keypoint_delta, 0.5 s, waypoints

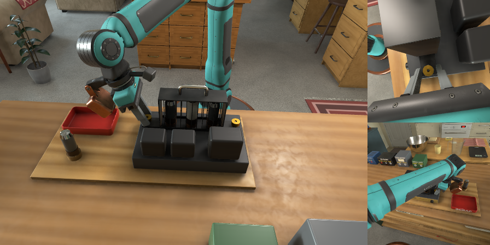R -100 466 531, 38 92 1, 0 1 -100, 35. Base. Camera 547, 1 68 74, 100 -2 0

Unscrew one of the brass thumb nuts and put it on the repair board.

R527500546500499387402499446 B500500500
